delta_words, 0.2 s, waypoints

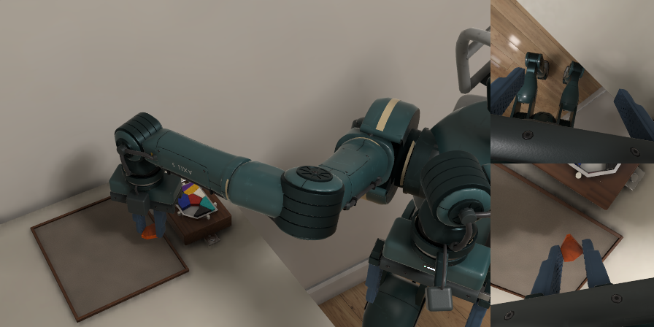R -162 915 816, -1 100 0, 96 1 -27, 25. L 216 709 500, 0 100 0, -89 0 45, 110. Base. Camera 984, 0 68 73, 100 0 0

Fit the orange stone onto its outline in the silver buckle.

R right 35 up 1 away 36 cw 16 tipright 1 close 4 L right 0 B500500500
